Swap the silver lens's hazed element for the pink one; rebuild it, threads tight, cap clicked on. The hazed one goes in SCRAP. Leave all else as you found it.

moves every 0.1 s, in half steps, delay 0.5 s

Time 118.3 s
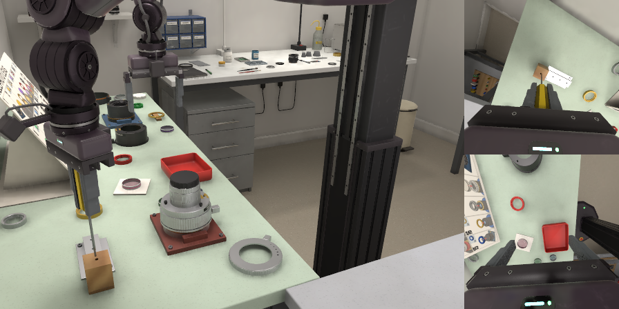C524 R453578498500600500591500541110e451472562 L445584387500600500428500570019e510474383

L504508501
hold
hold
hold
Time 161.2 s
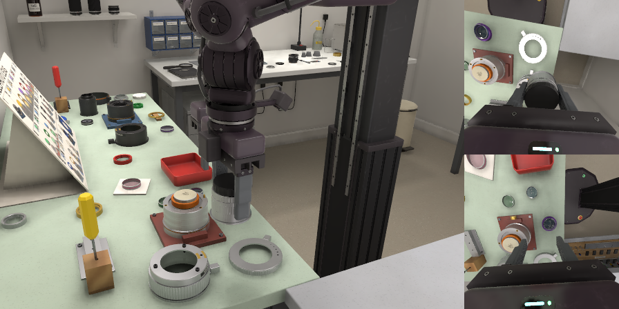C524 R493589439500600500591500541060e460490497 L499583388500600500546500411058e561485359

R485512490
R494512498
R499506502
hold
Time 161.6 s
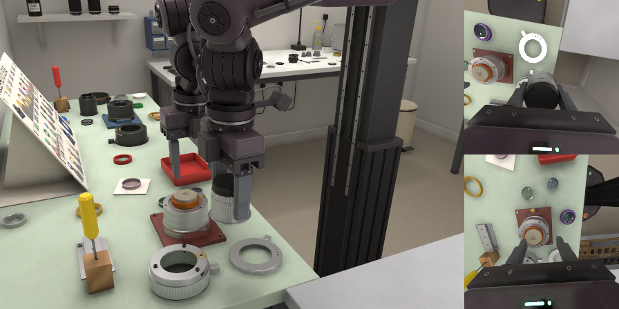C524 R481589429500600501591499541060e462488493 L499583388500600500546500411058e561485359

hold
hold
R500512503499500502496
R500526503
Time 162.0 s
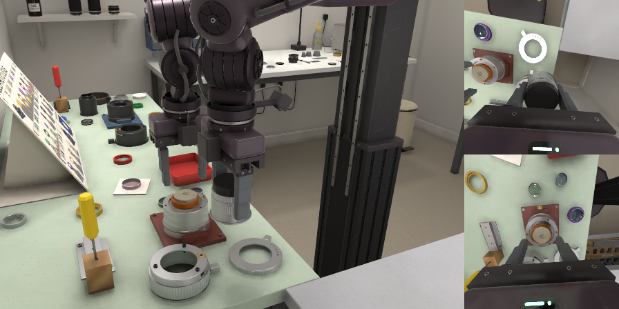C524 R478591426500600501591500541060e464489490 L499583388500600500546500411058e561485359

R502530504
R502526504
R500520503
R500514503
R500506503
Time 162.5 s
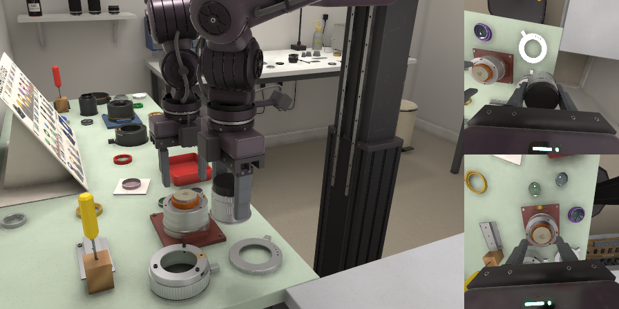C524 R478593426500600500591500541060e464489490 L499583388500600500546500411058e561485359

hold
hold
R502498504500502500478
hold
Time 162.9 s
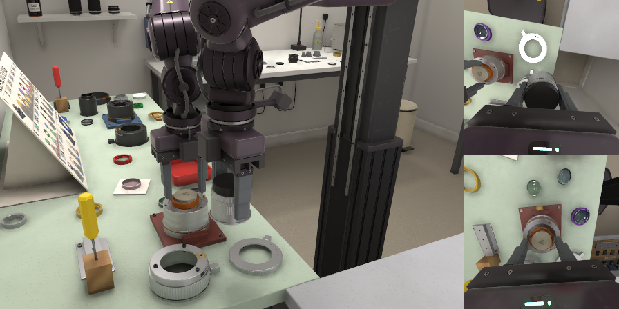C524 R478599426500600500591500541056e466493490 L499583388500600500546500411058e561485359

hold
hold
hold
hold
hold
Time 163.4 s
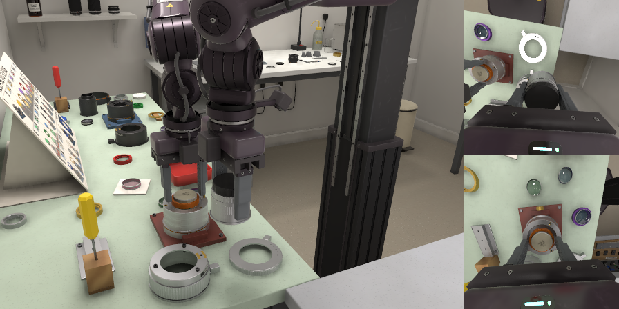C524 R478600426500600500591500540056e466494489 L499583388500600500546500411058e561485359

hold
hold
hold
hold
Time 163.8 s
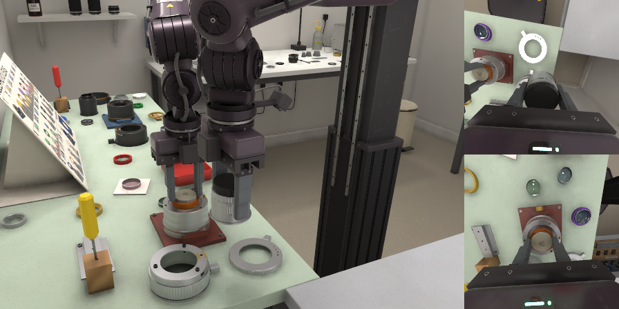C524 R478600426500600500592500540042e466494489 L499583388500600500546500411058e561485359

hold
R502484504
R501472506
R500462510
R500460520e479472517
R498472539500498500500
R497488556
R492496578
R491498599500498500500
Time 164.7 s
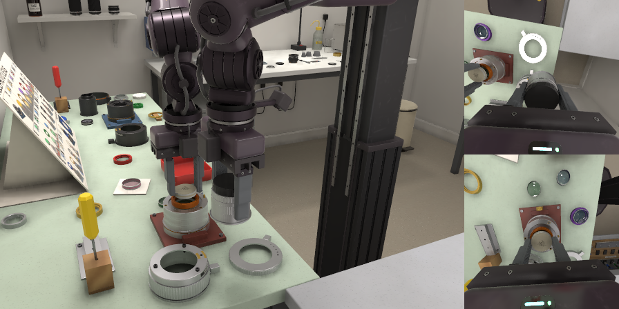C524 R478596427499600500592500540042e465492490 L499583388500600500546500411058e561485359

R490500617e458486592
R490500627501498498500e464484601
R490500627501496498500e473484603
R490500619e481482602
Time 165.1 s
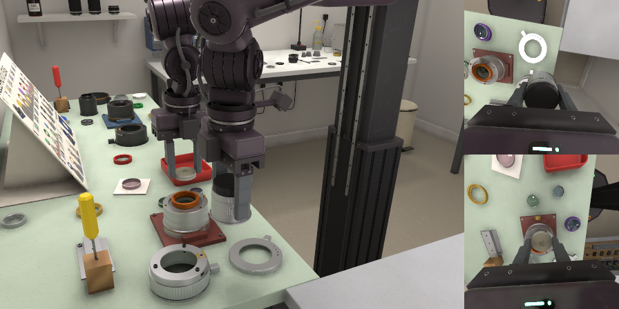C524 R477591436499600500591501541042e459488497 L499583388500600500546500411058e561485359

R491498605500498500500e491484592
R492500588e497484579
R494504572e502490562
R495508555500498500500
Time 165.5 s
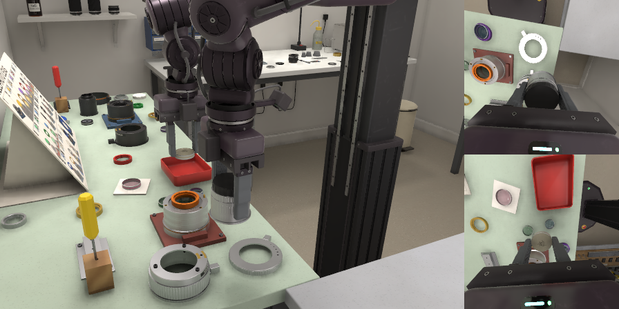C524 R474591462500600500590500543042e450485518 L499583388500600500546500411058e561485359

R498514532
R500520516
R499512507
hold
